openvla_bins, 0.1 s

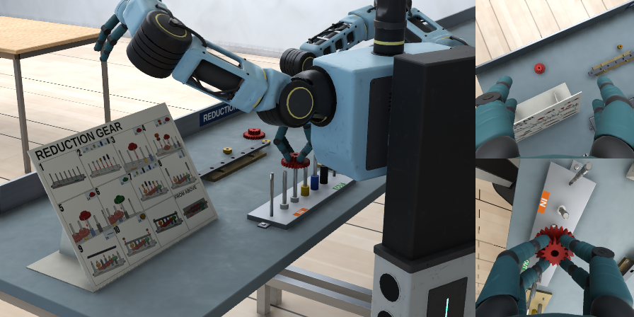R 140 -11 1803, -1 94 34, -97 -9 23, 12, tips 19 -14 130, 19 14 130, -19 14 130, -19 -14 130. L -245 -249 1687, -24 70 67, 86 -17 48, 112, tips 19 66 131, 19 -66 131, -19 -66 131, -19 66 131. Base. Camera 733, 0 -94 -34

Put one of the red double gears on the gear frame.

128 133 130 128 128 128 0 128 128 128 128 128 128 128 128 128 128 128 128 128 128 128 128 128 128 255 128 128 128 128 128 128 128 128 128 128 128 128 128 128 128
